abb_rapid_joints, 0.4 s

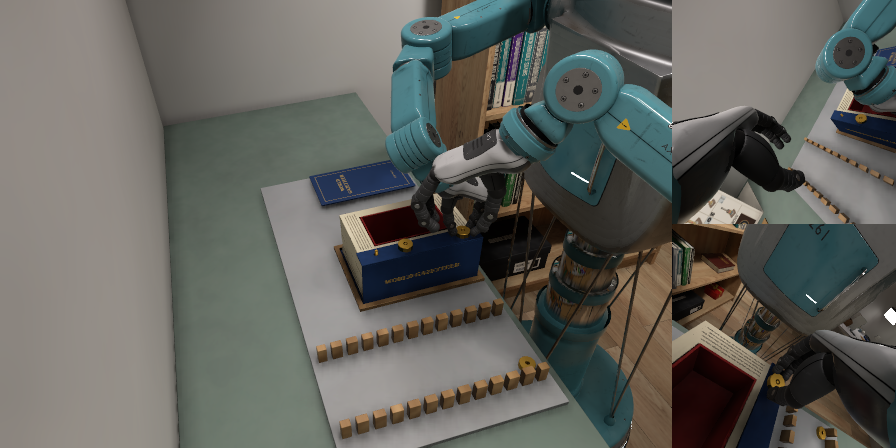R joints 87 -5 -95 64 121 -93 -106, 367 55 130, 0 -1 -100, -99 12 0, 19, tips 15 27 125, 24 61 126, 6 62 126. L joints 82 57 -53 115 76 -83 28, 482 229 311, 0 0 -100, -90 43 0, 46, tips 15 -16 124, 24 -77 125, 7 -77 125. Torso joints 358. Base. Camera 756 698 748, -18 -75 -64, -96 28 -5
T_ROB_R: MoveAbsJ [87.2,-4.6,-95.2,63.6,120.5,-92.7,-105.7], vmax, fine, tool0;
T_ROB_R: g_MoveTo 19.2;
T_ROB_R: Set_thumb [14.7,27.3,125.1];
T_ROB_R: Set_index [24.2,60.8,126.2];
T_ROB_R: Set_middle [6.1,62.2,125.9];
T_ROB_L: MoveAbsJ [81.9,57.2,-53.5,115.2,76.2,-83.4,28.2], vmax, fine, tool0;
T_ROB_L: g_MoveTo 45.9;
T_ROB_L: Set_thumb [15.0,-16.3,124.5];
T_ROB_L: Set_index [23.8,-77.3,125.1];
T_ROB_L: Set_middle [6.8,-77.1,125.1];
Set_torso [357.9];
Set_base [0.0,0.0,0.0];

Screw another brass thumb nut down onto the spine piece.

T_ROB_R: MoveAbsJ [86.0,4.3,-93.3,74.7,119.3,-78.9,-84.7], vmax, fine, tool0;
T_ROB_R: g_MoveTo 1.8;
T_ROB_R: Set_thumb [17.7,52.9,116.8];
T_ROB_R: Set_index [22.4,50.9,121.9];
T_ROB_R: Set_middle [6.2,52.7,121.4];
T_ROB_L: MoveAbsJ [81.9,57.2,-53.5,115.3,76.2,-83.4,28.2], vmax, fine, tool0;
T_ROB_L: g_MoveTo 45.6;
T_ROB_L: Set_thumb [15.0,-16.6,124.4];
T_ROB_L: Set_middle [6.8,-77.1,125.2];
